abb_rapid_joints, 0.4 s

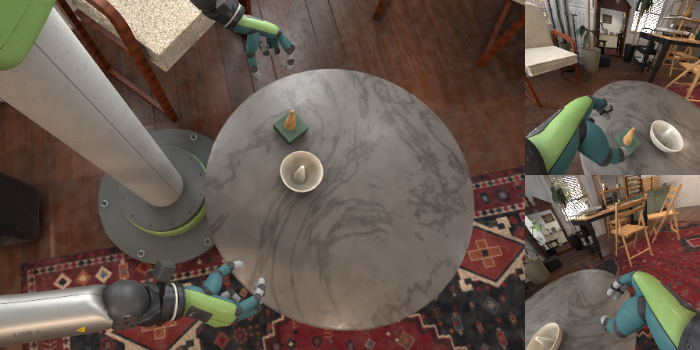R joints -24 33 -16 96 -16 -6 106, 391 -244 234, 39 65 -65, 86 -52 0, 38, tips 15 20 124, 24 73 125, 6 73 125, -10 40 66, -21 39 60. L joints -29 25 -13 95 -16 -7 93, 344 231 191, 36 -59 -73, -85 -52 0, 60, tips 15 -9 124, 24 -84 126, 6 -84 125, -10 -40 66, -22 -39 60. Camera 420 -251 930, -6 28 -96, 98 21 0
T_ROB_R: MoveAbsJ [-24.1,33.2,-16.3,96.2,-16.3,-6.3,105.7], vmax, fine, tool0;
T_ROB_R: g_MoveTo 37.6;
T_ROB_R: Set_thumb [14.7,20.5,124.0];
T_ROB_R: Set_index [23.9,73.1,125.3];
T_ROB_R: Set_middle [6.0,73.1,124.9];
T_ROB_R: Set_ring [-10.1,40.1,66.1];
T_ROB_R: Set_little [-21.4,39.0,59.9];
T_ROB_L: MoveAbsJ [-29.4,24.8,-12.7,94.6,-16.4,-7.0,93.1], vmax, fine, tool0;
T_ROB_L: g_MoveTo 60.2;
T_ROB_L: Set_thumb [14.8,-9.2,124.4];
T_ROB_L: Set_index [23.8,-84.3,125.7];
T_ROB_L: Set_middle [5.9,-84.4,125.2];
T_ROB_L: Set_ring [-9.8,-40.5,65.8];
T_ROB_L: Set_little [-21.5,-38.8,59.6];

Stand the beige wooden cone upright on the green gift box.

T_ROB_R: MoveAbsJ [-24.2,33.2,-16.3,96.3,-16.3,-6.3,105.7], vmax, fine, tool0;
T_ROB_R: g_MoveTo 37.9;
T_ROB_R: Set_thumb [14.6,20.4,124.0];
T_ROB_R: Set_middle [6.0,73.3,124.9];
T_ROB_R: Set_little [-21.1,39.0,60.0];
T_ROB_L: MoveAbsJ [-32.9,26.1,-10.6,96.3,-14.8,-2.5,94.4], vmax, fine, tool0;
T_ROB_L: g_MoveTo 60.4;
T_ROB_L: Set_thumb [14.8,-8.9,124.4];
T_ROB_L: Set_index [23.8,-84.5,125.8];
T_ROB_L: Set_middle [5.9,-84.5,125.1];
T_ROB_L: Set_ring [-9.8,-40.6,65.7];
T_ROB_L: Set_little [-21.2,-38.9,59.0];
